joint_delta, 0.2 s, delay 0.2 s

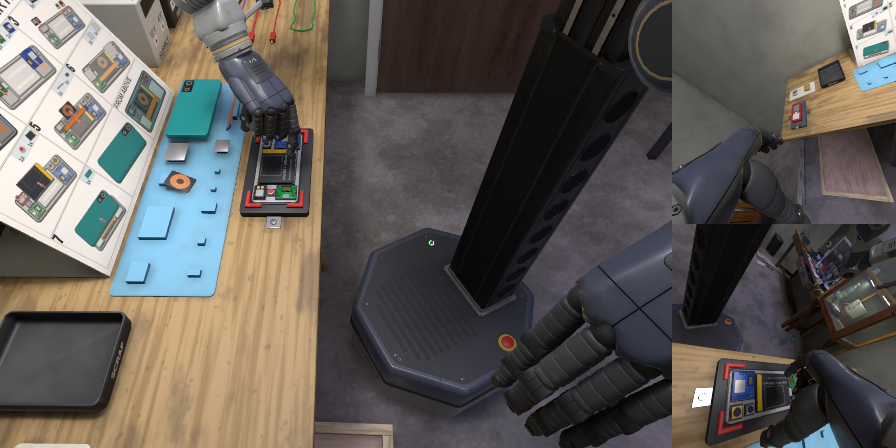R joints 59 59 -82 100 93 -88 -82, 391 -152 914, 16 4 -99, -47 88 -5, 56, tips 15 -3 125, 15 92 125, 6 44 74, -10 40 66, -22 39 59. L joints -95 -66 145 125 80 -114 19, 334 358 1117, 0 0 -100, -100 0 0, 96, tips 15 12 123, 21 -106 124, 4 -106 125, -13 -107 122, -28 -104 102. Torso joints 588. Base. Camera 536 389 1420, -26 -53 -81, -89 45 -1

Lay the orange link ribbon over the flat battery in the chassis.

R606467470612352589831491t500509500i500492501m501500499r500500499l500499500 L499500500500500500500500 B500500500
